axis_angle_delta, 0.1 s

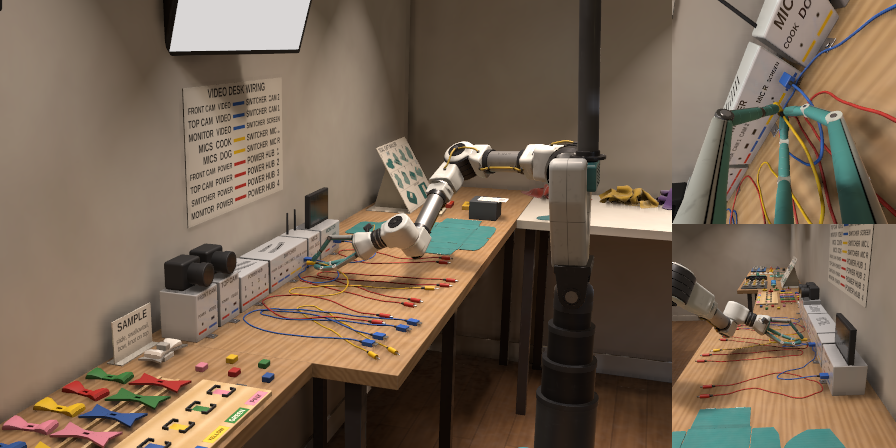R 756 -65 42, 90 -1 -44, -44 1 -90, 6, tips 0 -15 201, 6 3 199, -6 4 200. Base. Camera -155 2176 717, 35 -91 -22, -93 -36 0

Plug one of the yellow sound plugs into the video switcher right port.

position: 0.6 -0.2 0.0; rotation: 0.07 0.67 -0.73 0.6; gripper: 0.0; thumb: 0.0 0.5 -0.2; index: -0.2 -0.2 -0.1; middle: 0.4 -0.7 -0.3
base: 0.0 0.0 0.0
